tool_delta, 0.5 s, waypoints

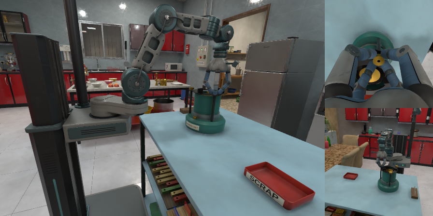R 271 136 765, 0 100 0, -94 0 35, 19, tips 0 -19 156, 19 0 157, 0 19 157, -19 0 156. Base. Camera 374, 1 29 96, 100 -2 0

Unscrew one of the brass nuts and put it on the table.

R503499483500500503485t500508497i484501492m500484491r515501493 B500500500
